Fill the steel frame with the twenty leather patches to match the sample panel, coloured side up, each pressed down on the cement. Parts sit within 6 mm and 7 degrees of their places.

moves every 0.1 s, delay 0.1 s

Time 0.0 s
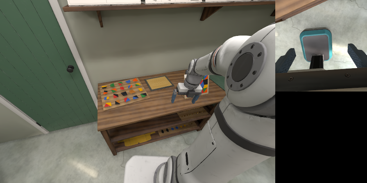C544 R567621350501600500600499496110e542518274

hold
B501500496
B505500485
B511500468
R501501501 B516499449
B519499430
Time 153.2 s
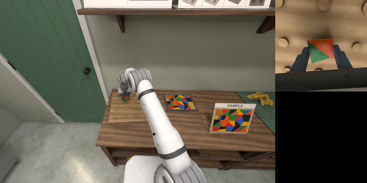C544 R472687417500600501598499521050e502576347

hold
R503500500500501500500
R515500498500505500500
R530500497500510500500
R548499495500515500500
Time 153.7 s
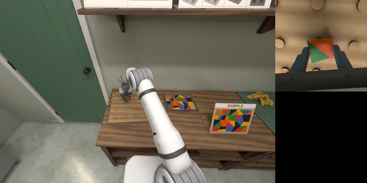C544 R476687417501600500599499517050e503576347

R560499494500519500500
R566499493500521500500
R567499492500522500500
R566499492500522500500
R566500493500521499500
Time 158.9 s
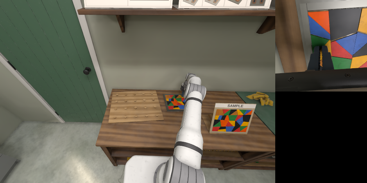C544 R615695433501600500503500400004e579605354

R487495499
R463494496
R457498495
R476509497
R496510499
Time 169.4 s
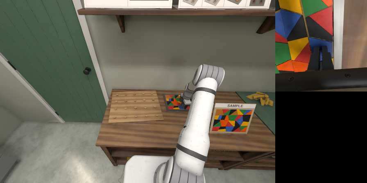C544 R603695399500600500502500400004e576569342

R543495496
R534505496
R513512499
R499505501
R502496501
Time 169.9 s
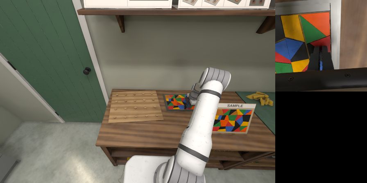C544 R616695398501600500502500400004e583572341

R523494504
R542495505
R534504503
R513511501
R499509501
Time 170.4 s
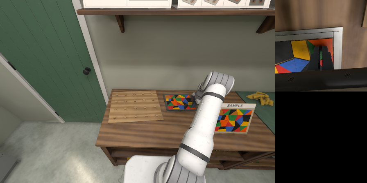C544 R627695399500600500501500400004e588577339

hold
hold
R498491501500500500540
R497477501500500500540
R489467505500500500540
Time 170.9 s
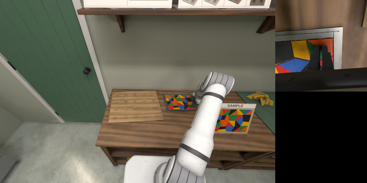C544 R627693399501600500501500400005e588577339

R478468508500500500540
R466470514500500500540
R458470518500500500533
R455466519
R456465519
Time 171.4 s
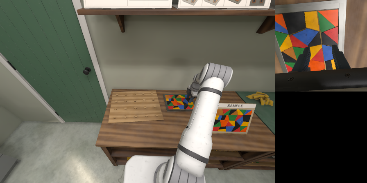C544 R612676406501600500501500400049e579566338

R463469516
R472477511
R485487506
hold
hold
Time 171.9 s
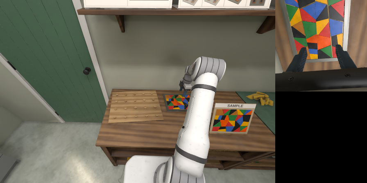C544 R598664412501600500501500400060e568559338

hold
R500500500
hold
hold
hold
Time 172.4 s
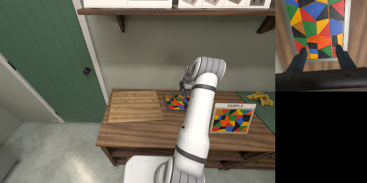C544 R598664412501600500501500400060e568559338

hold
hold
hold
hold
hold
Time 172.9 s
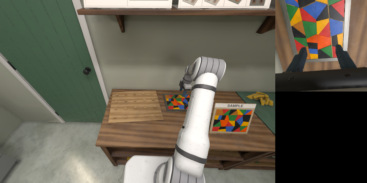C544 R598664412501600500501500400060e568559338

done
